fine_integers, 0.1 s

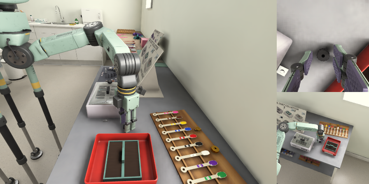R 760 -191 30, 0 0 -100, 69 -72 0, 40. Base. Camera 828 -601 415, -5 86 -50, 99 9 5
75993,-19081,2955,29144,11677,-60,4010,0,0,0

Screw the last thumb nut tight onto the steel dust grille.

76093,-19074,2254,29135,11668,-45,4010,4,-8,0
